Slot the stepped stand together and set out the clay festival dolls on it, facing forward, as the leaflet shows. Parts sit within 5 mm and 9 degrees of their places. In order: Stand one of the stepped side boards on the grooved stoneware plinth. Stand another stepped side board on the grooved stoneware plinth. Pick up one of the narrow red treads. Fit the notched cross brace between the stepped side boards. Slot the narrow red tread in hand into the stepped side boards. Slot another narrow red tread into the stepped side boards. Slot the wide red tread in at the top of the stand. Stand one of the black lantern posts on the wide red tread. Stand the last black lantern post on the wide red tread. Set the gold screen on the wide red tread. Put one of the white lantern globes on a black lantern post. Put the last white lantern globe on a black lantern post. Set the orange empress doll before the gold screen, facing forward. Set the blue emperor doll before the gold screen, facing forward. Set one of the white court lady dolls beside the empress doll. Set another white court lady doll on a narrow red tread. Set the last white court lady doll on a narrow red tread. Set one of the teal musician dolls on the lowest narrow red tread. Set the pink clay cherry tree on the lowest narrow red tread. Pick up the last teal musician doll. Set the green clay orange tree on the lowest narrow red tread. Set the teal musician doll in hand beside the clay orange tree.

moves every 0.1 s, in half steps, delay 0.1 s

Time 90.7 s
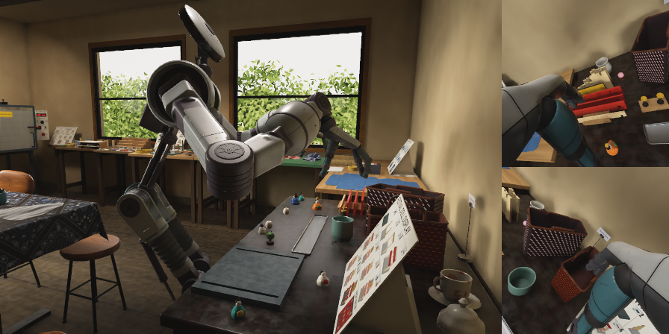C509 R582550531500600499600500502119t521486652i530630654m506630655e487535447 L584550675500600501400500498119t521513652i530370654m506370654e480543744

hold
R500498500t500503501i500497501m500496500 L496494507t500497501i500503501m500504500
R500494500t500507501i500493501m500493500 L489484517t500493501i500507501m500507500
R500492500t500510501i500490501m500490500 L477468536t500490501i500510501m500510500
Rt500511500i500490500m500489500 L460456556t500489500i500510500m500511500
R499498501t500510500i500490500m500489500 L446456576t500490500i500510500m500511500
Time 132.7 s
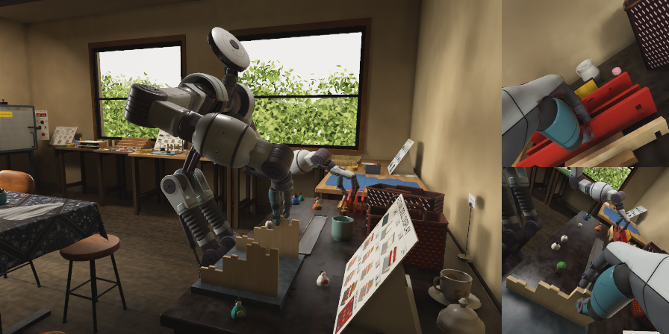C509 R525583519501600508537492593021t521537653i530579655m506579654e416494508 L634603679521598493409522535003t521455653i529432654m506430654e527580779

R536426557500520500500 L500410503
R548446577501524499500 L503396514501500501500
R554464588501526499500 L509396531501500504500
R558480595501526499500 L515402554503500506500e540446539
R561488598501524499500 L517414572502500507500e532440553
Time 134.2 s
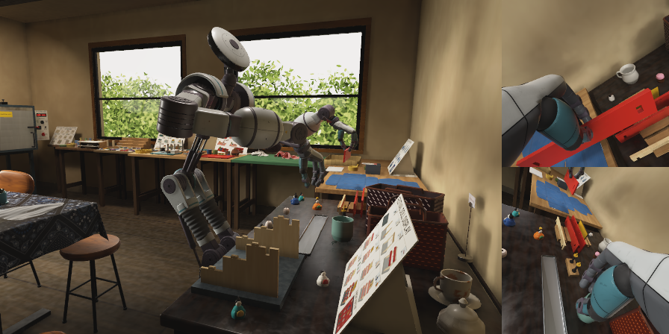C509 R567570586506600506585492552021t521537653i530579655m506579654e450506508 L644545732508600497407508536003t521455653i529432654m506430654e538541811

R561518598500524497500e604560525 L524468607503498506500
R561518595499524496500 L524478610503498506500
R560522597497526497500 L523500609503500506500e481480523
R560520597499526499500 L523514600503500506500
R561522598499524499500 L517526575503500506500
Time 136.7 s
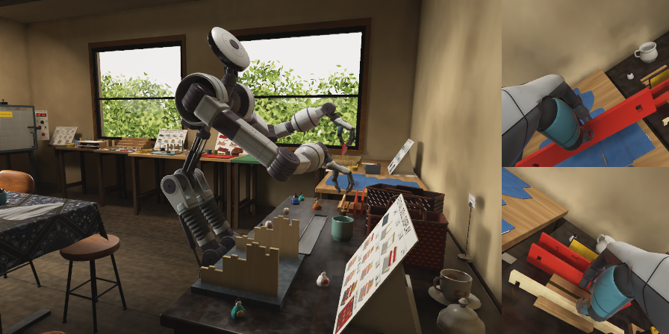C509 R628600686511599496593489464021t521537653i530579655m506579654e535554600 L651543768501600500407500536003t521455653i530432654m505431654e532534820

hold
hold
hold
hold
R500516500
R500532500
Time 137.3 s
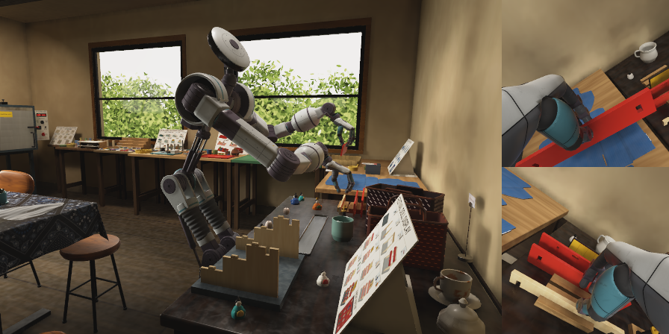C509 R628601686511599496593488465021t521537653i530579655m506579654e535554600 L652543768501600500407501536003t521455653i530432654m505431654e532534820

R500542500
R501540499499500499500
R501540499e494508506
R500536500
R500532500
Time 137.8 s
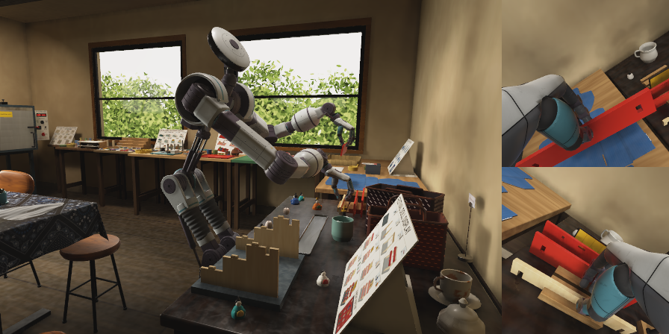C509 R628612686511599495593488465021t521537653i530579655m506579654e533557602 L652543768501600500407501536003t521455653i530432654m505431654e532534820

R499530499
R500516500
hold
hold
Rt500502500i500497500m500498500
Rt500505500i500494500m500495500
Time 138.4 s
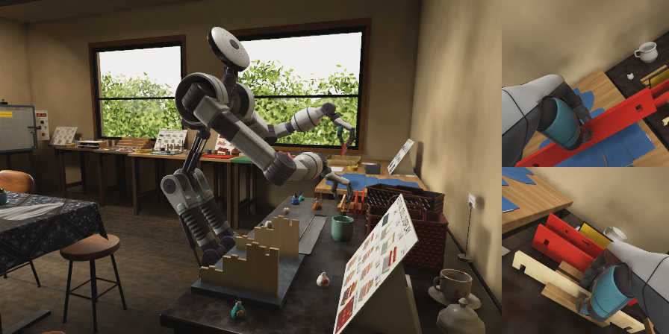C509 R628616686511599495593488465020t521538653i530578655m506579654e532559602 L652543768501600500407500536003t521455653i530432654m505431654e532534820

Ri500494500m500495500
Rt500504500i500493500m500495500
Rt500499500i500493500m500495500
Ri500493499m500495500
Ri500494499m500495500
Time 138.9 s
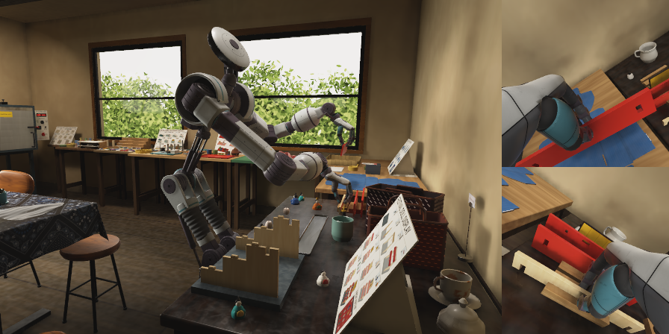C509 R628615686511599495593488465009t521541653i530570655m506571655e532559602 L652543768501600500407500536003t521455653i530432654m505431654e532534820

Ri500499499m500495500
Rt500504499i500496499m500499499
Rt501510497i499493497m500498498
Rt501516495i499489496m501496497
Rt501516495i499488495
hold
Rt502514496m500495498
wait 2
R499488501
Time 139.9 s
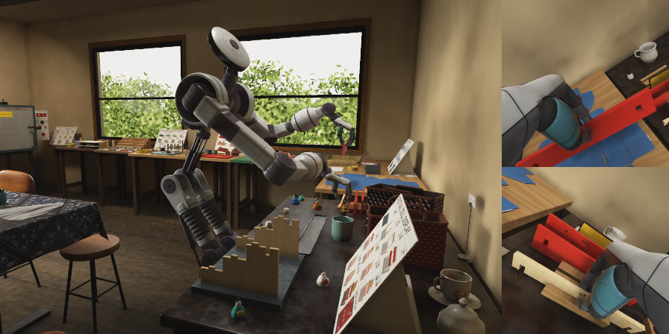C509 R628616686511599495593488464004t521543652i530567655m506568654e532559602 L652543768501600500407500536003t521455653i530432654m505431654e532534820

R499476501
R500462500
R499454499e513482490
R496436493e515474481
R490418485e514472471
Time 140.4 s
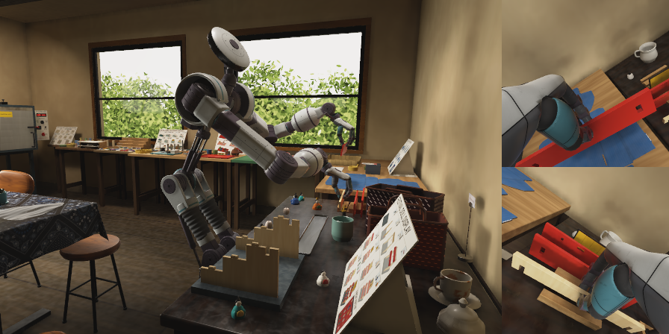C509 R628603685512599495593487465004t521543653i530567655m506568654e534556600 L652543769501600500407500536003t521455653i530432654m505431654e532534820

R475420457e499478446 Lt501485496
R459440427500500503500e482488421
R449454406e466492406
R446460403e460492403
R443464403500500503500e456490405 L500498500
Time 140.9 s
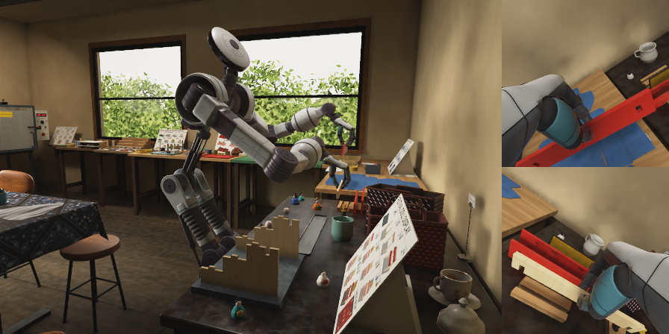C509 R616589665511599496593488465004t521543653i530567654m506568654e529552580 L652543768501600500407501536003t521455653i530432654m505430654e532534820

R445470405e450490407
R446470403e446486409
R443472403500502503500e442484410
R442474402e438482412
R443474401500500503500e432480412
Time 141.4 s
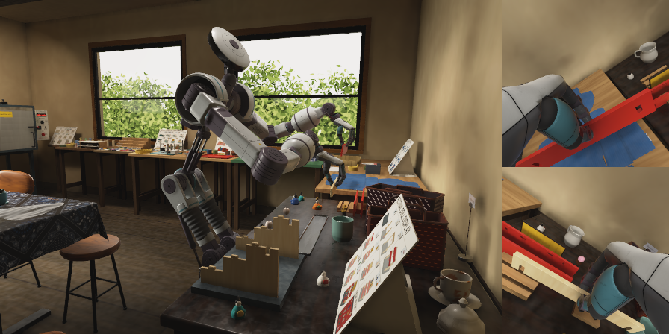C509 R604582643511599496593489464004t521543653i530567654m506568654e515549556 L652543769501600500407501536003t521455653i530432654m505430654e532534820

R443476401e428476413
R443476401501500504500e422474416
R443476401e417470419
R443480401e412466424 L500500500501500501500
R443480401e407462427
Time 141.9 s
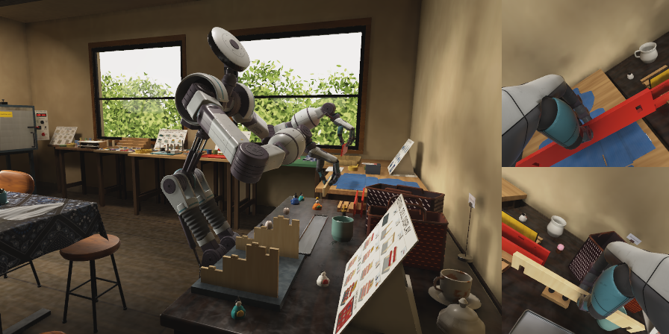C509 R589575617509600497593490465004t521543653i530567654m506568654e494542534 L652543769500600500407500536003t521455653i530432654m505430654e532534820

R443482401500500503500e403458431 L500498500
R442482402e399452435
R442482402500500503500e394448439
R443482401e392444445
R445484402e389440451
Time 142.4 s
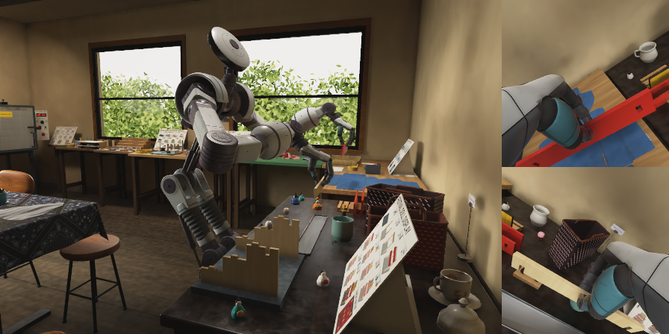C509 R573570589508600496593491465004t521543653i530567654m506568654e467529517 L652543769500600500407500536003t521455653i530432654m505430654e532533820

R445486402501500501500e385434458
R442486402e382430467
R440486401500500503500e384426474
R442488402e388422481
R443488401501500501500
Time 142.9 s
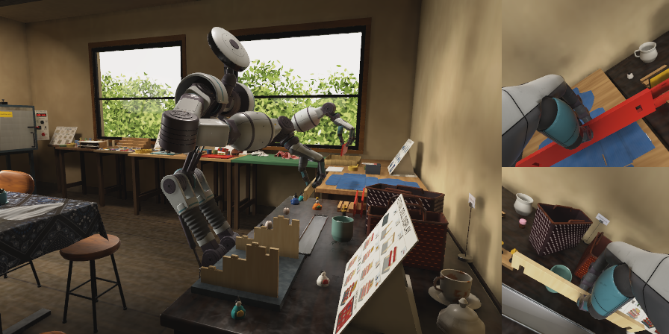C509 R558567563507600497593493465004t521543653i530567654m506568654e437511508 L652543769500600500407500536003t521455653i530432654m505430654e532533820

R443492401
R443492401
R442492402501500501500
R442494402t501514496m500497499
R443496401
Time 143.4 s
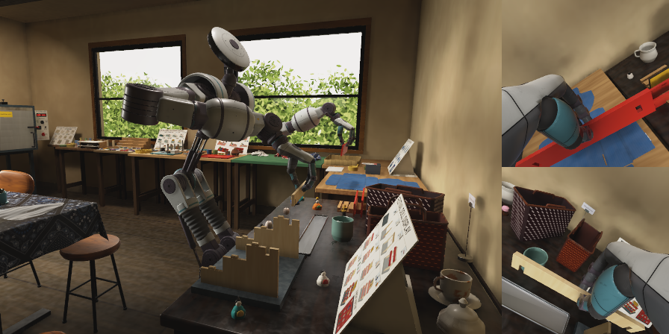C509 R545565540506600498594494465004t521543653i530567654m506568654e411490509 L652543769500600500407500536003t521455653i530432654m505430654e532533820

R443498401
R442500402501500501500
R440502401
R442506399e455454523
R443510401e459464522 Lt502485494m501505497
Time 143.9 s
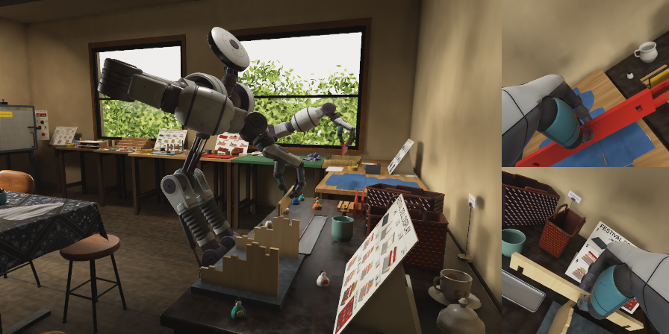C509 R530565514505600498594495465004t521543653i530567654m506568655e395474515 L652543769500600500407500536003t521455653i530432654m505430654e532533820

R445514402500502503500
R442524405
R449524412
R461524434
R475518457
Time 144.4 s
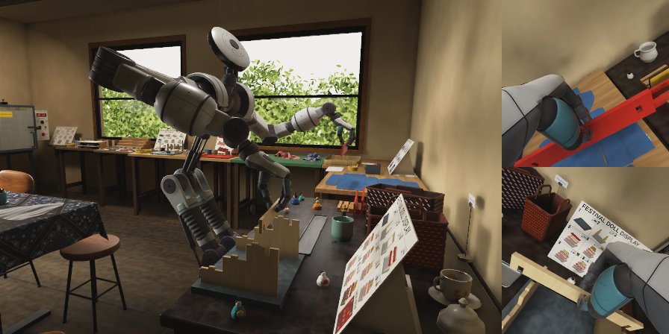C509 R517571491504600498593496465004t521543653i530567654m506568655e390467518 L652543769500600501407500536003t521455653i530432654m506431653e532533820

R488508478
R496502493
hold
hold
R500506500500500503500
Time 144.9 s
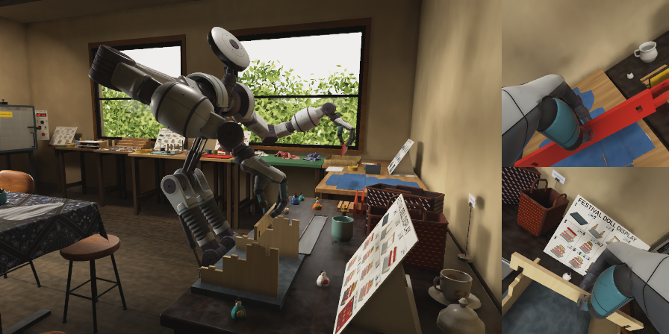C509 R516572488504600498593496465004t521543653i530567654m506568655e390466518 L652543769500600501407500536003t521455653i530432654m506431653e532533820

R501510499502502507500
R501514499502504510500
R501512499500504508500 L500500500
R500514500
R500512500
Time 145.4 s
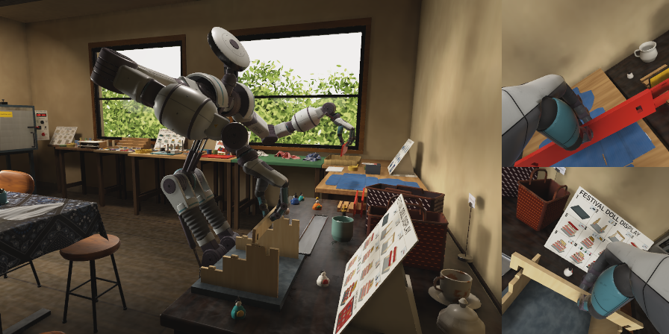C509 R516575488498600499593501462004t521543653i530567654m506568655e392469517 L652543769500600501407500536003t521455653i530432654m506431653e532533820

R500510500
R500510500
R500510500
R500510500
R500506500
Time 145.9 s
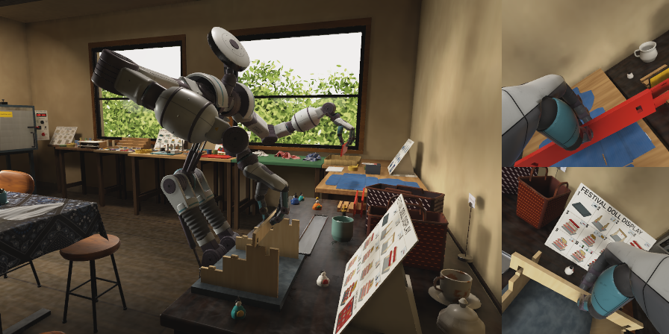C509 R516578488498600499593501462004t521543653i530567654m506568655e393470516 L652543769500600501407500536003t521455653i530432654m506431653e532533820

hold
hold
R506506500500500503500
R514510497501500504500
R521512493503500508500
R525508488503500508500
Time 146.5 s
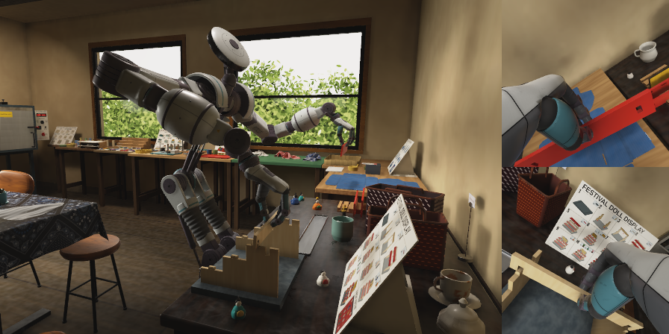C509 R517580487496600499593504463004t521543653i530567654m506568655e395474515 L651543769500600501407500536003t521455653i530432654m506431653e532533820

R528508488
R524512490
R515514496
R508514497
R506510497
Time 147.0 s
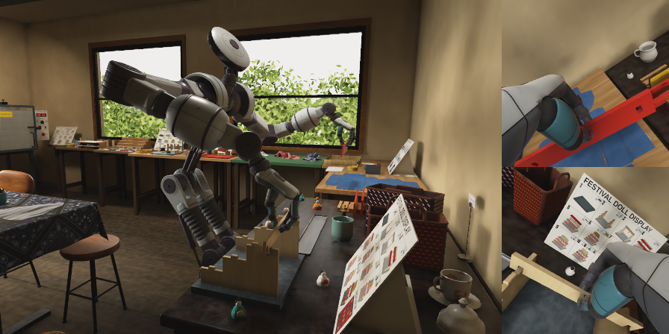C509 R523583485492600501592507463004t521543653i530567654m506568655e400479513 L652543769500600501407500536003t521455653i530432654m506431653e532533820

R506506497
R506504497
R504504499
R503504500499500496500 Lt503484495m500504499
R499504501497500492500
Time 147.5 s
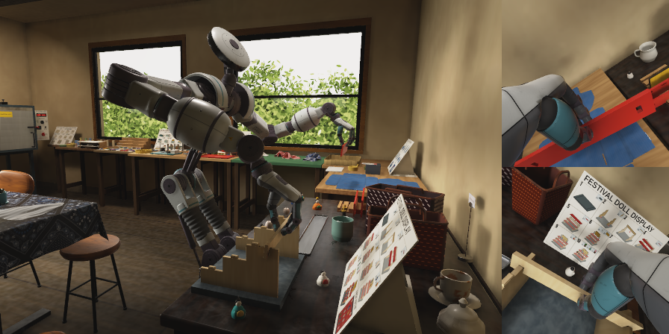C509 R524584485493600500592507463004t521543653i530567654m506568655e401480512 L652543769500600501407500536003t521455653i530432654m506431653e532533820

R493508502496500490500
R493510502494500489500
R494514503496500487500
R496516501497500489500
R497514500t503514496m500496498
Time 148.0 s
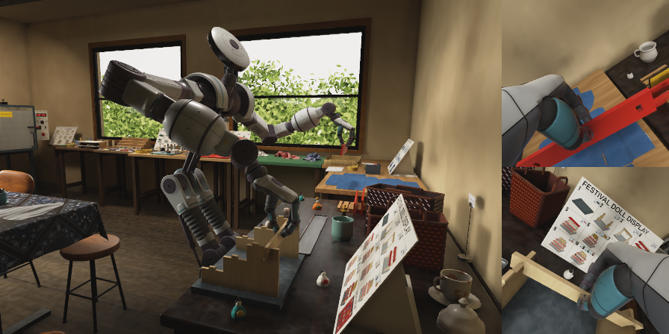C509 R523587485503600496593496462004t521543653i530567654m506568655e399478513 L651543769500600501407500536003t522455653i530432654m506430654e532533820

R500508500
hold
hold
Rt502511497i500491497m500497499 L496492487497498503500
Rt501504499i500497499m500499499 L490484470496494507500
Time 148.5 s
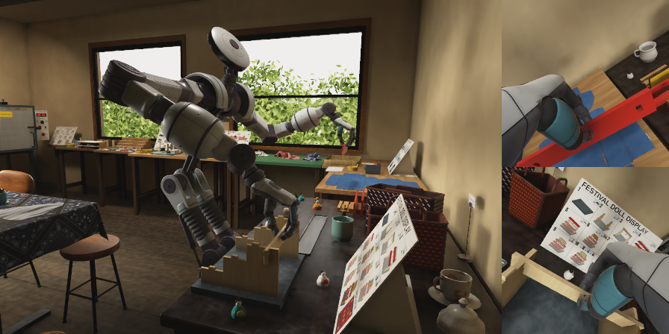C509 R523588485504600496593495463004t521543653i530567654m505568654e399479513 L651543768500600500407500536003t522455653i530432654m506430654e532533819

Rt500499500i500501500m500501500 L482472444495488514500
L473466421493484521500
Rt500499500i500501500m500501500 L467466404493482524500
Rm500501500 L464472396493480527500
Rt500497500i500503500m500503500 L463480395492480528500
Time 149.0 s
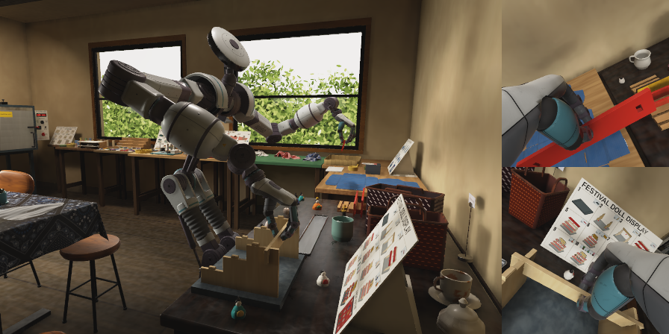C509 R523588485504600496593495462008t521541653i530569655m505570655e399479513 L644536747482598493404484522003t522455653i530432654m506430654e544530814

Rt500493500i500508500m500508500 L463484395491482527500
Ri500509500 L461488393491482527500e552494458
R499498501t500497500 L461490393491480527500e548468474
R499484501t500501500 L462492396491480527500e543466475
R499466501t501501500i500502500m501502500 L462498396491480527500e542474471
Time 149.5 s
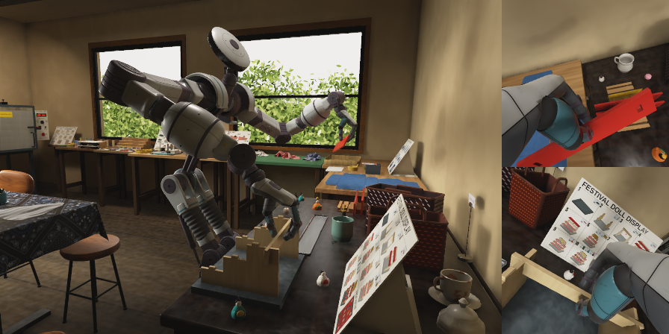C509 R523588485504600496593495462023t521535653i530578655m505578655e399478513 L634533722464591481407465508003t522455653i530432654m506430654e557527804

R502442507500498500500t500497500i500505500m501506500 L460500395491480527500e542478468
R505428521500492500500t500493500i500509500m500509500 L460504395491480527500e540484464
R516422544500482500500t500490500i500511500m500511500 L462504396489480526500e536486463
R528426566501472501500t500489500i500511500m500511500 L462506396489480526500e533502454
R537436580501466501500t500488500i500511500m500511500 L460510395491480527500e533506451
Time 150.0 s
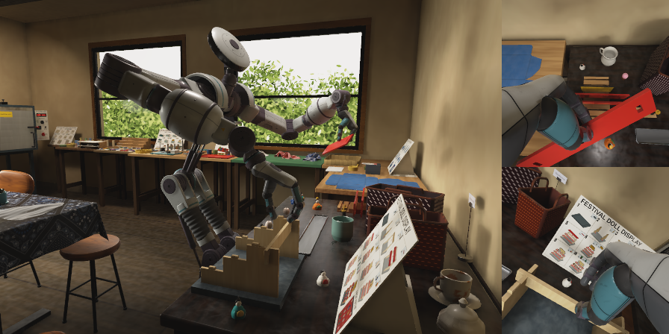C509 R526570494504600496596495473044t521526653i530590655m506590655e395472515 L622533691448577464418442495003t522455653i530432654m506430654e568523794

R540442583501464501500t500488500i500511500m500511500 L459512393489480528500e532506453
R541444587503464500500t500488500i500511500m500511500 L460510395491480527500e529516447
R541446590503466500500t501489500i500511500m500511500 L459514396491480527500e524532440
R541448590501466501500t501490500i500510500m500510500 L459516396491480527500
R543452591501466501500t500494500m500506500 L459518396491480527500
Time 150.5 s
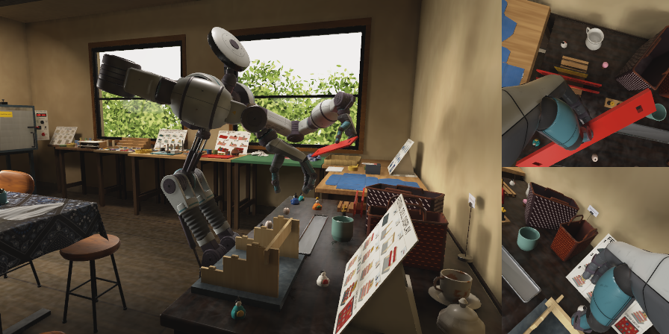C509 R536555516504600498600496504079t521508653i530607655m506608655e398475514 L612536663439560448437424487003t522455653i530432654m506430654e575529779

R544454593503464500500 L459520396491480527500
R544458593504464501500 L459522396491478527500
R544458593501466501500 L459522396489478526500
R545460594501466501500 L457524397490480524500
R545464597501466501500e575558480 L456528399491480527500m501505497
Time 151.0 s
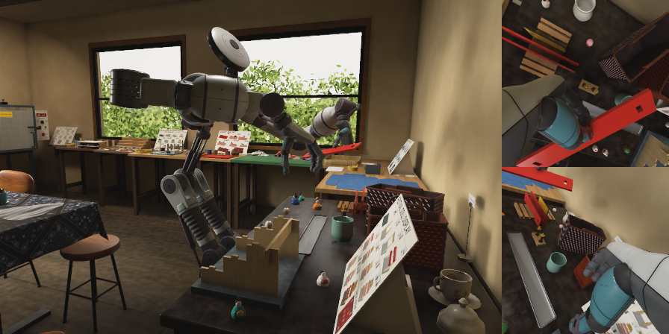C509 R546545538504600499595497532084t521505653i530610655m506610655e410488509 L602540637438542434457411485003t522455653i530432654m506430654e577541761

R545466597501466501500e583558483 L457530400491480527500
R545468597501464501500 L457536400491480527500
R544476598501464501500 L459538402492478526500
R545480600501466501500 L459544404492478526500
R547482601501466501500 L463542414492482523500
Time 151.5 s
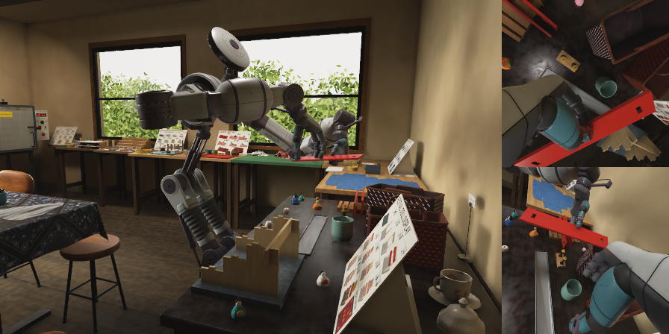C509 R557537564503600501580497560085t521505653i530610655m506610655e435503507 L592548610444522420482403486003t522455653i530432654m507430653e573555744

R547490601501466501500e619546509 L472536437492486517500
R545500600500466500500 L484524462495490511500
R543514594500468500500 L493512485
R538524584500470500500
R526526562500478500500
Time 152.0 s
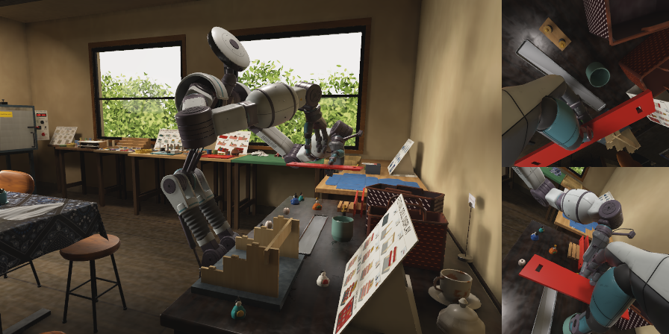C509 R569538591501600501556498583085t521505653i530610655m506610655e464515512 L587554598449512415494401490003t522455653i530432654m507430653e569561738

R516520538500486500500 L500500500500498500500
R507510515
hold
R500500500500500500500
hold
